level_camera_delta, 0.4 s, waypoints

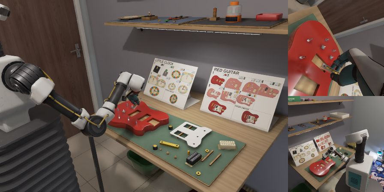R -90 584 1200, 30 89 33, -69 -3 72, 9, tips 14 34 124, 24 58 126, 6 59 125, -10 43 56, -22 42 51. Base. Camera 1504, -3 41 91, 100 8 0

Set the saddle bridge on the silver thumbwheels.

R447502565463498537491t503519493i498490496m500492497r500500500l500500500 B500500500
